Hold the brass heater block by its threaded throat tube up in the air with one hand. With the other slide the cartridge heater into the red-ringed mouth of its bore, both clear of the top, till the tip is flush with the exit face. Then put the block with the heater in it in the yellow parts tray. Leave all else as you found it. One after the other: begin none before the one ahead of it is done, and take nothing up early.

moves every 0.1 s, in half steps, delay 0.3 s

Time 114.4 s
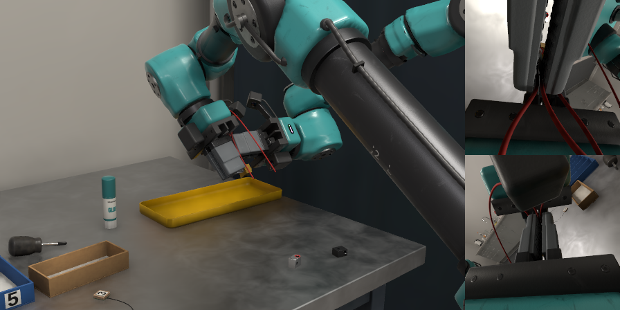C515 R502566506420496441452564561005 L503574493553576462547436439004

R501502496
R503502497
R501504498
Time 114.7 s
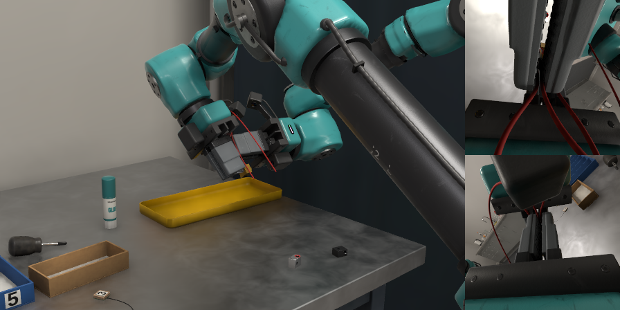C515 R502566506420496441452564561005 L503574493553576462547436439004

R501504498
R503506497
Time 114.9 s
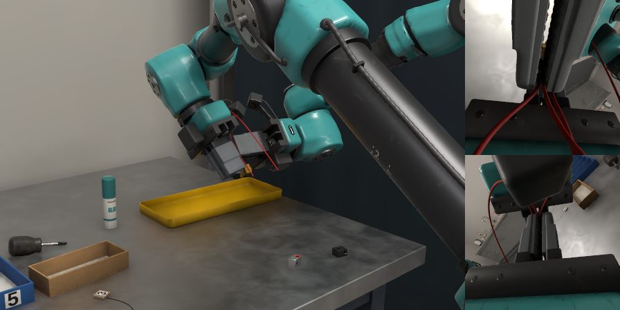C515 R503566506420496441452564561005 L503574493553576462547436439004

R504506495
hold
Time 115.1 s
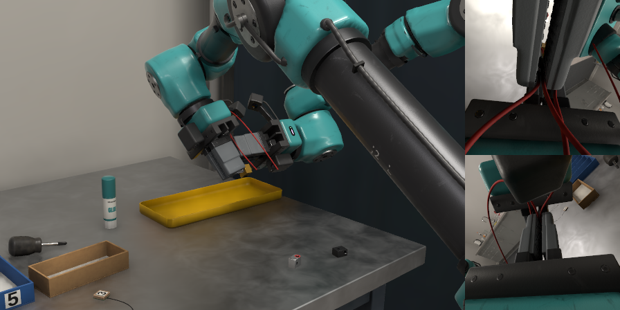C515 R503566505420496441452564561005 L503574493553576462547436439004

hold
hold
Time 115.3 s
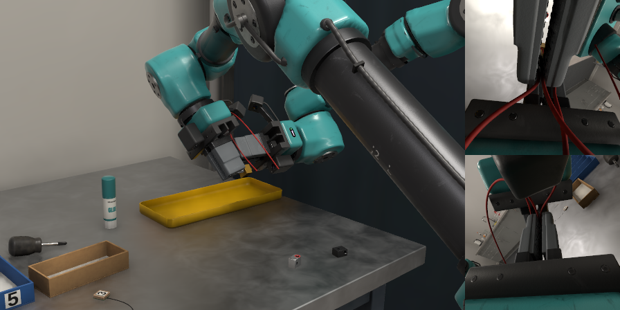C515 R503567505420496441452564561005 L503574493553576462547436439004

hold
R501504498
R503506497
R504508495
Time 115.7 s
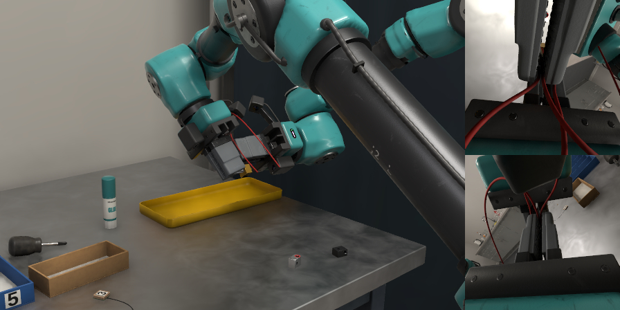C515 R503567505420496441452564561005 L503574493553576462547436439004

R504506495
R502506494
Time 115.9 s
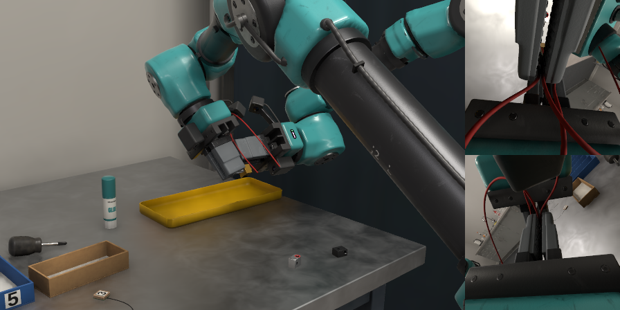C515 R503568505420496441452564561005 L503574493553576462547436439004

R502506494
R503506497
